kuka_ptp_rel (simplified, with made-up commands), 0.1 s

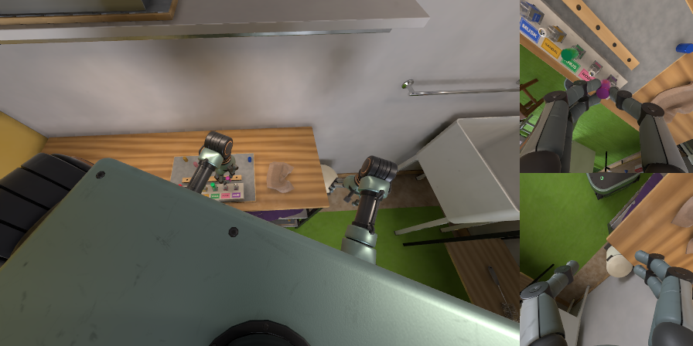R joints 7 -5 95 -5 -102 -72, 453 -206 163, 0 0 -100, 32 95 0, 80, tips 0 -49 146, 12 48 146, -12 48 146. L joints -8 8 108 8 -103 157, 358 271 145, -5 0 -100, 90 -44 -5, 9, tips 0 11 145, 12 -15 146, -12 -14 146. Torso joints 923. Base. Head 22 64. Camera 108 23 865, 40 16 -90, 37 -93 0

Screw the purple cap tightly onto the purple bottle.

R: GRIP(80.3)
L: PTP_REL {A1 0.09, A2 -1.46, A3 -1.27, A4 -1.50, A5 1.12, A6 2.45}
L: GRIP(0.0)
